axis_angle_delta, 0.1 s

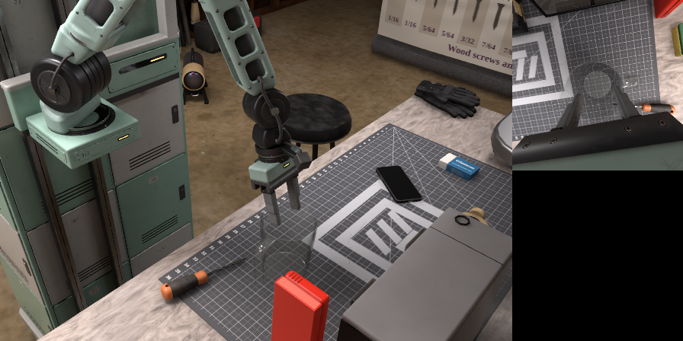R 655 59 174, 29 -1 -96, 6 -100 3, 55. Camera 1117 -527 819, -55 59 -59, 72 69 2

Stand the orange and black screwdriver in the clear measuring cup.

position: -1.1 -1.9 1.1; rotation: 0.17 -0.09 0.98 10.1; gripper: 5.7
